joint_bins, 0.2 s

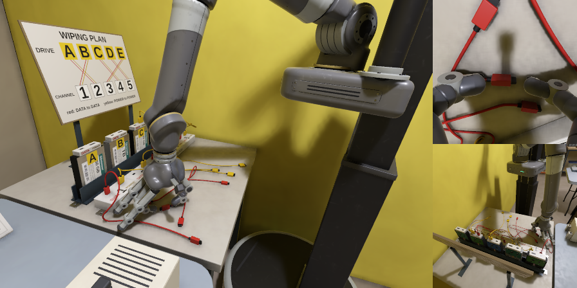R joints -55 66 1 101 -31 16 10, 357 406 12, 8 -4 -100, 36 93 0, 44, tips 0 -35 158, 30 125 157, 0 33 160, -30 125 157. Torso joints 864. Base. Camera -53 755 454, 52 -76 -39, -80 -59 8

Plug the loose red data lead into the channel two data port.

128 128 128 128 128 128 128 64 128 130 128 128 128 128 128 125 128 128 128 128 128 128 128 128
